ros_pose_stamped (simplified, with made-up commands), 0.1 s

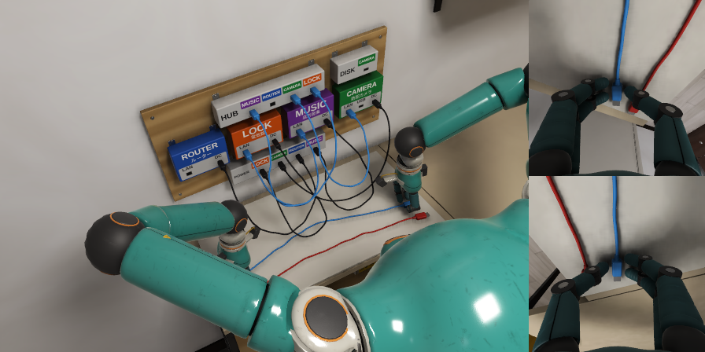R 400 -233 27, 2 -12 -99, 97 -24 4, 22, tips 0 -20 146, 12 18 147, -12 19 147. L 406 270 26, 1 10 -99, -93 -35 -5, 21, tips 0 19 145, 12 -19 147, -12 -19 147. Base. Camera -198 363 980, 66 -23 -71, -42 -90 -11
right_pose: {position: {x: 0.3996, y: -0.2332, z: 0.0270}, orientation: {x: 0.788, y: 0.613, z: -0.030, w: 0.050}}
right_gripper: {position: 0.0215}
right_thumb: {thumb_x: 0.0000, thumb_y: -0.0200, thumb_z: 0.1455}
right_index: {index_x: 0.0115, index_y: 0.0184, index_z: 0.1466}
right_middle: {middle_x: -0.0115, middle_y: 0.0189, middle_z: 0.1466}
left_pose: {position: {x: 0.4057, y: 0.2703, z: 0.0262}, orientation: {x: -0.822, y: 0.567, z: 0.025, w: 0.046}}
left_gripper: {position: 0.0213}
left_thumb: {thumb_x: 0.0000, thumb_y: 0.0194, thumb_z: 0.1453}
left_index: {index_x: 0.0115, index_y: -0.0191, index_z: 0.1469}
left_middle: {middle_x: -0.0115, middle_y: -0.0190, middle_z: 0.1466}
base: {forward: 0.0000, left: 0.0000, turn_left: 0.000}

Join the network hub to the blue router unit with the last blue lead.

right_pose: {position: {x: 0.3996, y: -0.2332, z: 0.0255}, orientation: {x: 0.792, y: 0.608, z: -0.030, w: 0.050}}
right_gripper: {position: 0.0155}
right_thumb: {thumb_x: 0.0000, thumb_y: -0.0160, thumb_z: 0.1455}
right_index: {index_x: 0.0115, index_y: 0.0144, index_z: 0.1466}
right_middle: {middle_x: -0.0115, middle_y: 0.0149, middle_z: 0.1466}
left_pose: {position: {x: 0.4057, y: 0.2703, z: 0.0247}, orientation: {x: -0.822, y: 0.567, z: 0.025, w: 0.046}}
left_gripper: {position: 0.0148}
left_thumb: {thumb_x: 0.0000, thumb_y: 0.0154, thumb_z: 0.1453}
left_index: {index_x: 0.0115, index_y: -0.0141, index_z: 0.1469}
left_middle: {middle_x: -0.0115, middle_y: -0.0149, middle_z: 0.1466}
base: {forward: -0.0001, left: 0.0000, turn_left: 0.000}
